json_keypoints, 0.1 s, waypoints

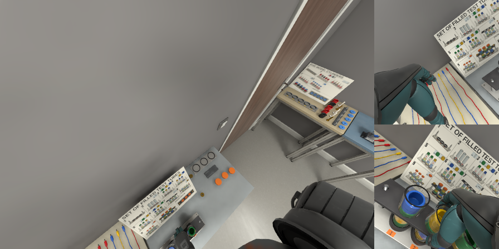R 114 71 94, -1 -2 -100, 100 5 -1, 54, tips 15 12 124, 21 81 125, 4 81 125, -12 81 122. L 82 368 243, 0 0 -100, -100 2 0, 96, tips 15 12 123, 21 -106 124, 4 -106 125, -13 -107 122. Base. Camera 217 -43 1057, 45 -34 -83, -60 -80 0
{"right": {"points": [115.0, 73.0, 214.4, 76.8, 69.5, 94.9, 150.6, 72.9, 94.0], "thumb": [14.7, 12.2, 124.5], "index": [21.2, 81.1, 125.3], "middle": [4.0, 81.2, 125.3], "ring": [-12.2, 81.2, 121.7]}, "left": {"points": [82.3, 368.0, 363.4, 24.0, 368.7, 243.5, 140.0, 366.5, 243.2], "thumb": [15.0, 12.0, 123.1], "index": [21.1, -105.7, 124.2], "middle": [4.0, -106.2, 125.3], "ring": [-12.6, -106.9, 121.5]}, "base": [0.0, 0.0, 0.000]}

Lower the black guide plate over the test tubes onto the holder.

{"right": {"points": [113.7, 72.1, 211.8, 83.4, 69.2, 91.8, 143.9, 72.1, 91.7], "thumb": [14.7, 16.7, 124.0], "index": [21.3, 79.1, 125.3], "middle": [4.0, 80.3, 125.3]}, "left": {"points": [81.3, 367.7, 363.1, 24.1, 368.5, 242.8, 140.1, 366.3, 243.5]}, "base": [0.1, 0.4, -0.001]}
